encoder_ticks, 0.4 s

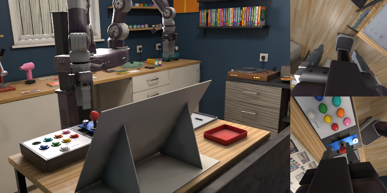R joints 56 22 41 82 -1 34 68, 284 -527 980, 0 -2 -100, -83 56 -1, 45. L joints 0 13 9 121 0 37 0, 380 190 1087, 0 0 -100, 0 -100 0, 94. Torso joints 795. Base. Camera 886 -1358 1263, -38 89 -25, 92 39 -3
2689,2299,2516,2980,2038,2434,2826,45,2051,2196,2155,3421,2046,2468,2047,94,795,0,0,2048

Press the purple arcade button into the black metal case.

2492,2289,2536,3007,2044,2402,3018,45,2051,2197,2155,3421,2047,2468,2046,94,795,0,0,2048
